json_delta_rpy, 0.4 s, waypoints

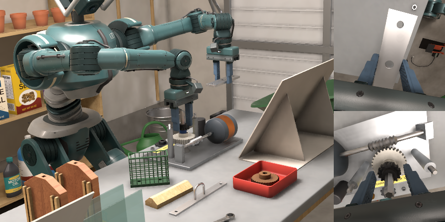R 469 -8 101, 0 0 -100, -5 -100 0, 52. L 410 323 171, -1 0 -100, -100 0 1, 40. Base. Camera 1487 -1333 625, -61 75 -27, 78 62 -6

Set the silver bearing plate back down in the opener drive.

{"right": {"position": {"x": -5.3, "y": -15.7, "z": 74.2}, "rotation": {"roll": 0.1, "pitch": -0.1, "yaw": 0.0}}, "left": {"position": {"x": 21.8, "y": -120.3, "z": 3.7}, "rotation": {"roll": 0.0, "pitch": 0.0, "yaw": -0.1}, "grip": 0.27}, "base": {"forward": 0.3, "left": -0.1, "turn_left": 0.0}}
